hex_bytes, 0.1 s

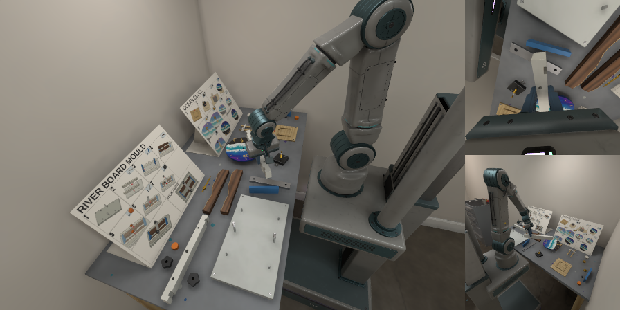R 66 570 603, 4 96 29, -97 11 -23, 22. Base. Camera 704, -6 66 75, 100 9 0

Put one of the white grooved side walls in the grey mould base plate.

92185879D81D82287CFFF800800800
